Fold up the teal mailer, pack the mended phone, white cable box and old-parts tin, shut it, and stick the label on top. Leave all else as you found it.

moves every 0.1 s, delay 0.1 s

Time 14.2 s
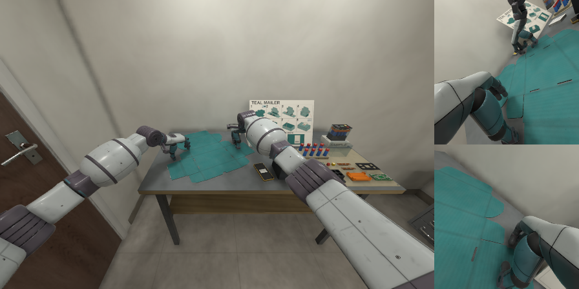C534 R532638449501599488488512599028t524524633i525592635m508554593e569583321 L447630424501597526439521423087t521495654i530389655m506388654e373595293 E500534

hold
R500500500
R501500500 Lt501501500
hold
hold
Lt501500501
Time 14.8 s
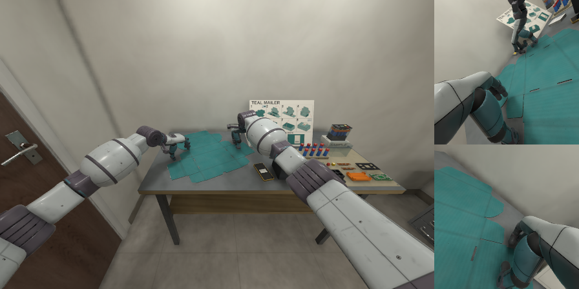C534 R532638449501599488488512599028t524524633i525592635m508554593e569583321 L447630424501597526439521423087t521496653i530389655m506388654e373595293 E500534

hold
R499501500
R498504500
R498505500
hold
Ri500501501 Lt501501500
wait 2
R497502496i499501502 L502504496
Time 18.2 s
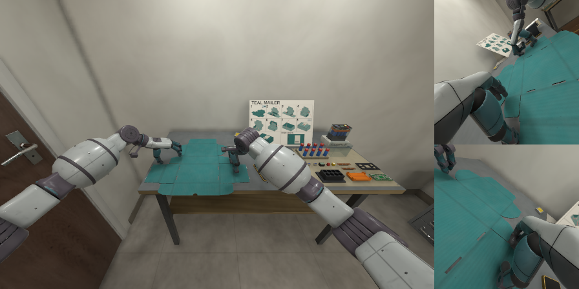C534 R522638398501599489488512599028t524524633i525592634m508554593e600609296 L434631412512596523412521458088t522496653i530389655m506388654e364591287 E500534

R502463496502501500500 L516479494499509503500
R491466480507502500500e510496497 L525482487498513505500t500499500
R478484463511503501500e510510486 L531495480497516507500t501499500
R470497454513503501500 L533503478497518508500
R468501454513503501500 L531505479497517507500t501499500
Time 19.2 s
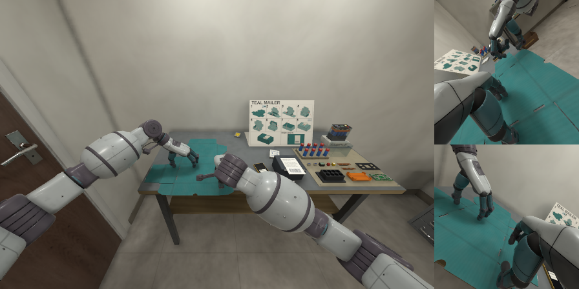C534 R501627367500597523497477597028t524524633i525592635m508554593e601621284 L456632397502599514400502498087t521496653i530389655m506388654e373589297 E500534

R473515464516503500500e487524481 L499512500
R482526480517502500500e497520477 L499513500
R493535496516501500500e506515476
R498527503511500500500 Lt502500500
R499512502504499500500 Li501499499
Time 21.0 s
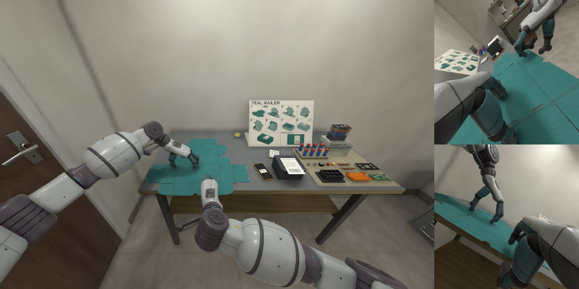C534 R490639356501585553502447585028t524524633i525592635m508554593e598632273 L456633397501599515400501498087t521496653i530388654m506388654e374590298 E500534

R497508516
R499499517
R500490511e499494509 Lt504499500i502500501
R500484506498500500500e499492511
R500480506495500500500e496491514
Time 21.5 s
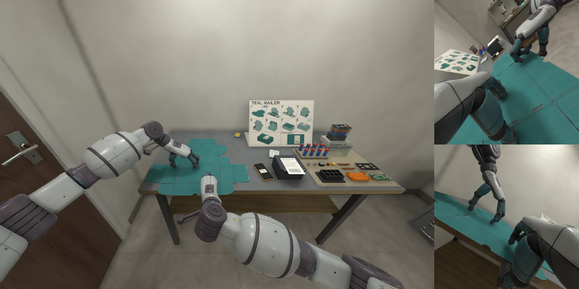C534 R489639362501585553502447585028t524524633i525592635m508554593e596632275 L456633397501599515400501499087t521496653i530388655m506388654e374590298 E500534

R500479511492500500500e493490518
R500478516490500500500e490488522
R500479522489500500500e488486524
R499481527488500500500t501501499e486484525 Li501500500
R499487530488500500500t501502499e486484524
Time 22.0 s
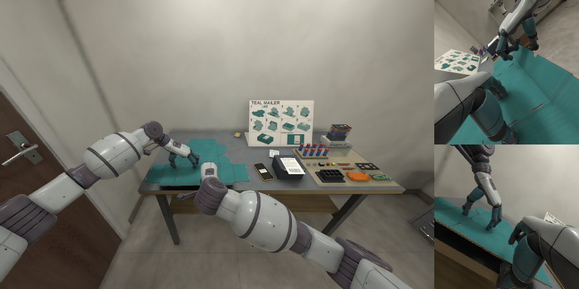C534 R489629368501592539501461592030t524523634i525592635m508554593e593626284 L456633398502599515400502498087t521496653i530388655m506388654e374590298 E500534

R500493531489501501500e487486521
R500498531492501501500
R500502530496500500500 Li502500500
R500505527t500502499
R500507523
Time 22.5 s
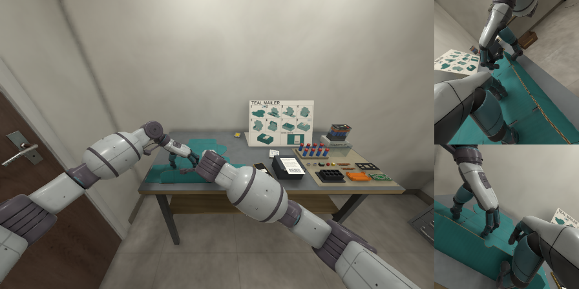C534 R490626382501597526502474597029t525524634i525592635m508554593e587620294 L456633398501599515400502498087t521496653i530388655m506388654e374590298 E500534

R500508519
R500509514 Li501500500
R500507509
R500506507
R501503497e505499499 Li502501500
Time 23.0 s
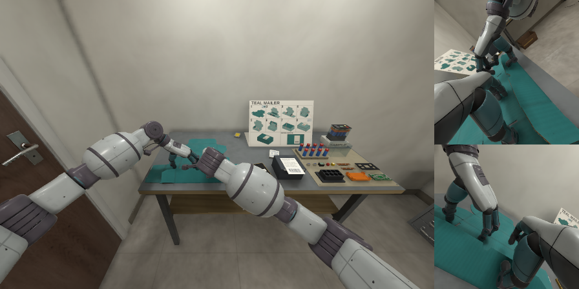C534 R490628388501597526502474597028t524524633i525592635m508554593e585619295 L456633398501599515400501498087t521496653i529388655m506388654e374590298 E500534

R502498482500499500500
R506497470501494500500
R512499465502488500500t499499501 Lt504499501
R518503468502484500500e548497476
R521507473502482501500 Li501502500
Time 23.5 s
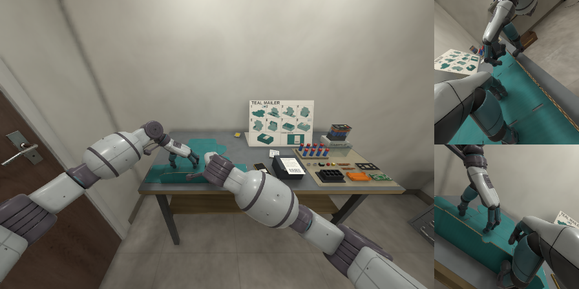C534 R493627375498596528491472595027t524525633i525592635m508554593e594620290 L456633397501599515400501498087t521496653i530388654m506388654e374590298 E500534

R522509482502480501500t500499500
R522512490502480501500
R522512497502480502500
R521513500501480502500
R517510501501485502500 Lt504498500
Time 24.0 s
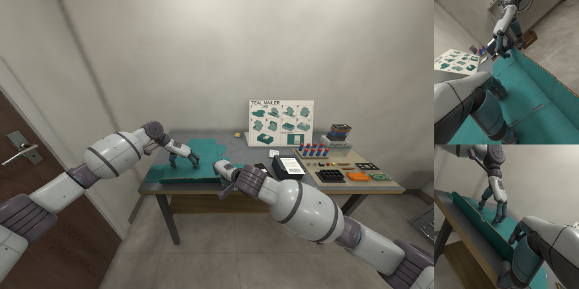C534 R503631367487594530458467585028t524524633i525592635m508554593e619614276 L456633397501599515400501498088t521496654i530388654m506388654e374590298 E500534

R509506501500492502500 Li501502501
hold
hold
hold
R502502506500495500500e507489504
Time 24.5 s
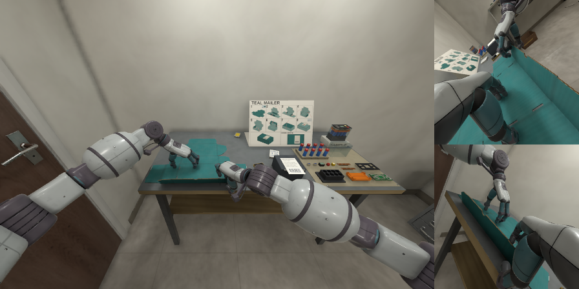C534 R507633367482594529450466580028t524524633i525592635m508554593e627609272 L456633397501599515400501499087t521496653i530388655m506388654e374590298 E500534

R503502511500490500500
R505501514500487500500
R503501514500486500500
R500497517500484500500
R495493520499482501500
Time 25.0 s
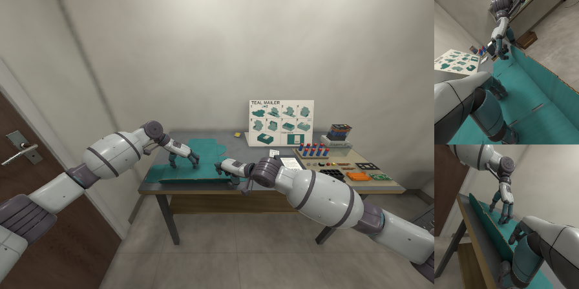C534 R508633372477594526435466568029t524524633i525592635m508554593e631600276 L456633397501599515400502499087t521496653i530388655m506388654e374590298 E500534

R490491522499482501500
R486491521499481501500
R481493517499481500500
R477495514500481500500e476492526
R473499508500481500500t500501500e472500524 Li501503501
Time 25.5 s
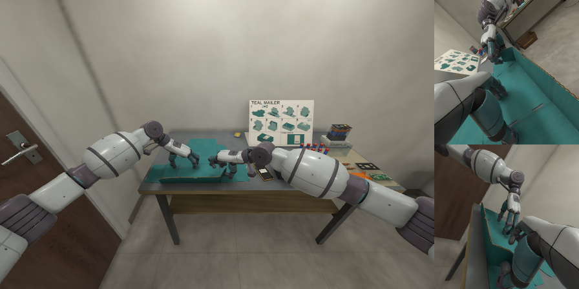C534 R501629381470594516416466543029t524524633i525592635m508554593e627587289 L456633397501599515400502499088t521496653i530388655m506388654e374590298 E500534

R472501504500481500500e470505522
R471505498499482500500 Li501503500
R472505494499484500500
R476507490499487500500 Lt503497501
R480509488500490500500
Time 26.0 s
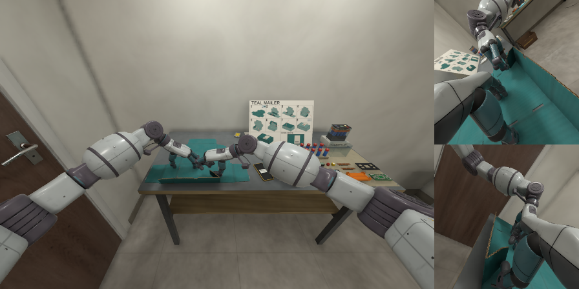C534 R486630380466594505407466514028t524524633i525592635m508554593e613590300 L456633397501599514400502499088t521496653i530388655m506388654e374590298 E500534

R485509487500493500500
R489508488499496500500
R493506490e501501499
R496502493
R500484502500501500500
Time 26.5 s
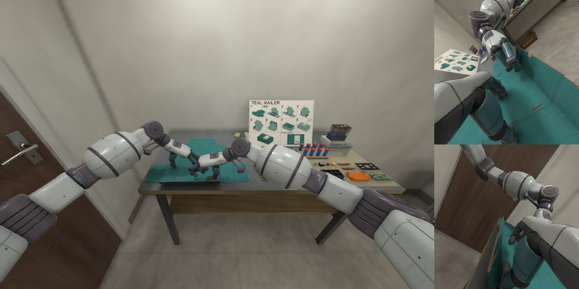C534 R480633373466594502406466505028t523525633i525592635m508554593e608593302 L456633397501599515400501499088t521496654i530388654m506388654e374590298 E500534

R505465512
R511455518t501499500e505476509
R517460519499501499500
R530474518499502498500 Lt504497500
R541490515499502496500
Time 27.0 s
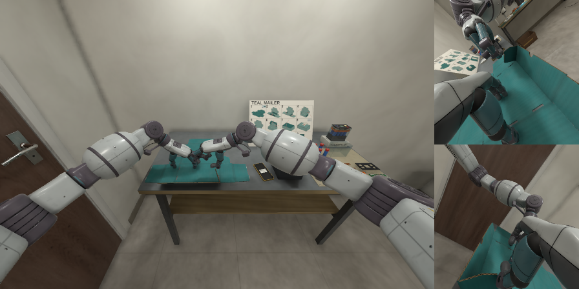C534 R486614379467594503406467507029t524524633i525592635m508554593e610584305 L456633397501599515400501499087t521496654i530388654m506388654e374590298 E500534

R548501512500501495500e521489490
R549503512500501495500e521489489
R549505512499501495500e520491489
R548506511499501495500e518492490
R549506511499501495500e517492490 L499513500i501504501
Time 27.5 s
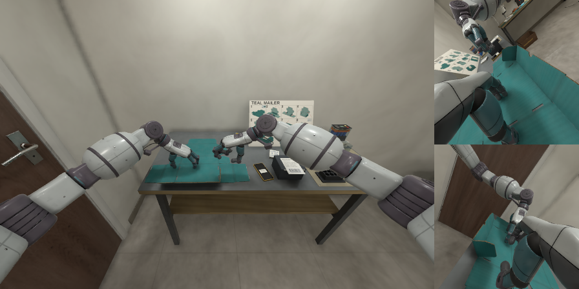C534 R512614385474597503404474509029t524524633i525592635m508554593e621579299 L456633397501599515400501499088t521496653i530388654m506388654e374590298 E500534

R548508511499501495500e515493490
R540521509e510500491 Lt503496500
R530535507499500497500
R519546505
R511547503
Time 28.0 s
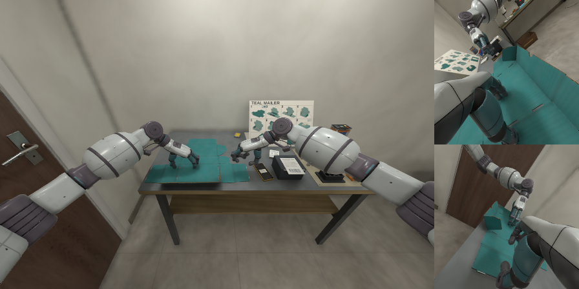C534 R534625388480598502403480510029t524524633i525592635m508554593e627579294 L456633398502599515400502499088t521496653i530388655m506388654e374590298 E500534

R504535501 Lt503496501
R500519501e500504498 Li500504500
R498510502
R499510501 Lt503495501
hold
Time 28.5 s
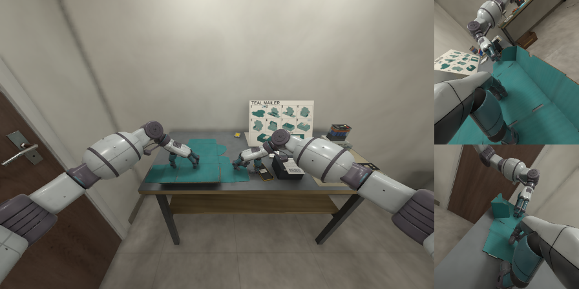C534 R535638388481598502402481511028t525525633i525592635m508554593e626584293 L456633398501599514400502499088t521496653i529388655m506388654e374590298 E500534

R500505502t499499501
Lt504495501
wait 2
R498504503t499498501 Li501504501
R495503505t499497502
R492503505
R491503503
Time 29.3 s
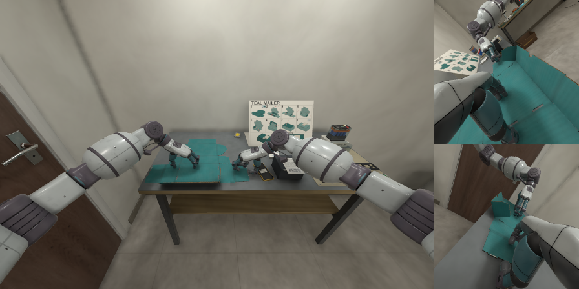C534 R535638389482598502402482511029t525524633i525592635m508554593e626584293 L456633398501599515400502499087t521496653i529389655m506388654e374590298 E500534

R494504501t499499501 Lt502496500i501501500m500501500
Rt499500501 Lt501494500i500503500m500502500
Lt501490500i500506500m500504500
R498505502t500501500 Li500506500m500503500
R498504502 Lt501494500i501504500m500501500
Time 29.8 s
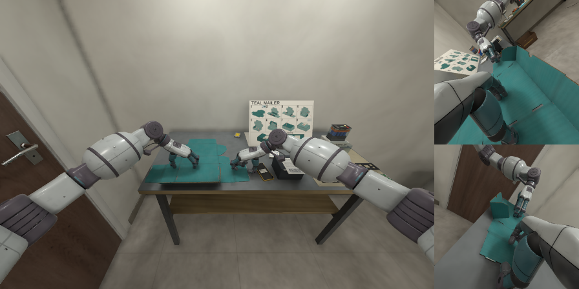C534 R533638389482598502402482511030t523523634i525592635m508554593e625584294 L456633397501599514400502499086t521496653i529388655m506390654e374590298 E500534

R497503502 Lt501496500i501503500m500499500
R496500502t500501500 Lm500498500
R496497501500500502500 Lt501497501i501502501
R496495501500500503500t500502499 Lt501497501
R496492501500500503500t500503498
R494489502500500503500 Lt501498500i500501500
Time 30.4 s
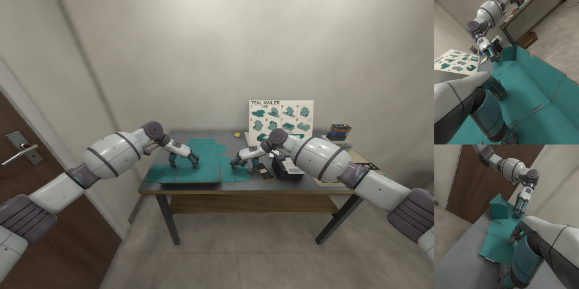C534 R532636389480598502403480510030t524522635i525592635m508554593e625585293 L456633397501599514400502498087t521496653i529389655m506389654e373590298 E500534

R492486502500500503500t501504497
R489485501500500504500 Lm500499500
R486487501500500505500e500498501 Li501500500
R484492501500500506500t500504498
R482501501500500509500
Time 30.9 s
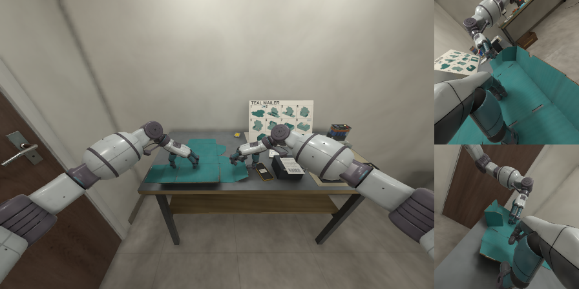C534 R530629389474597503404474511029t524523633i525592635m508554593e625583294 L456633397502599514400502499088t520497653i529389654m506389654e373590298 E500534

R481510500500500512500
R481518500501499514500
R479525500501499515500
R478532501500499513500t499497504
R477536501499499510500t499493506
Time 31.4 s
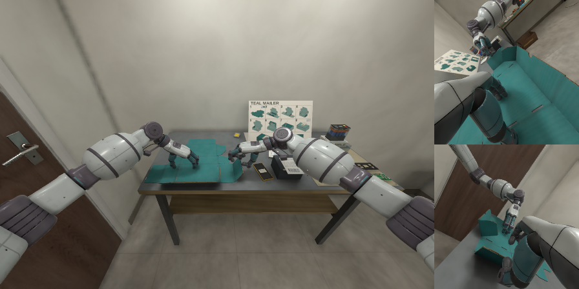C534 R525625390457590506411456510020t525533626i525592635m508554593e624590292 L456633398502599515400502498088t519498653i529390654m506389654e373591299 E500534

R479528501499499507500t498484510
R488492503t499491505
R490476500t500494504e503490503
R486473500t500497502
R481475501500500499500
